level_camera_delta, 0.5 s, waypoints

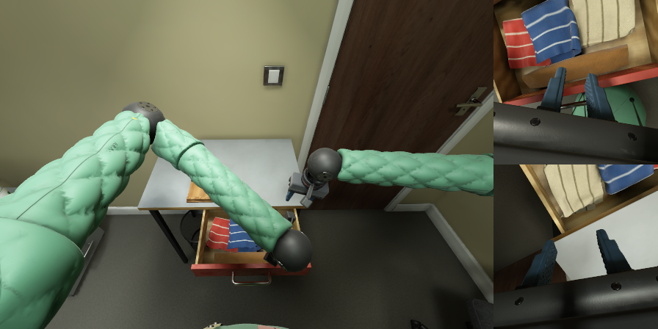R 174 594 398, -15 98 13, -97 -17 18, 53. L 68 645 256, -15 91 40, 83 33 -45, 26. Base. Head 0 46. Camera 1516, 0 72 69, 100 0 0

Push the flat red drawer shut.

R565473487499510494517 L477511464501537510500
